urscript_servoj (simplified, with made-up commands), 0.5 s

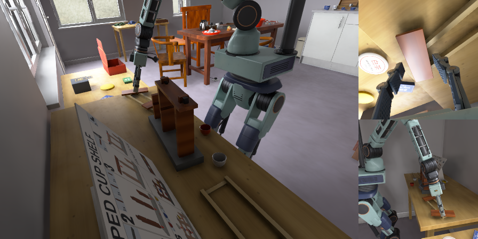R joints 47 43 -1 109 40 16 -66, 422 -370 53, 29 -9 -95, 33 94 2, 68. Torso joints 382. Base. Camera 738 610 459, -43 -73 -54, -84 54 -5
servoj([0.8230, 0.7579, -0.0214, 1.9045, 0.6994, 0.2749, -1.1544])
rq_move(130)
set_torso([0.382])
set_base([0.000, 0.000, 0.0000])

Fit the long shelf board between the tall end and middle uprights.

servoj([0.8411, 0.7952, 0.0064, 1.8909, 0.7073, 0.2436, -1.1698])
set_base([0.000, 0.000, 0.0001])
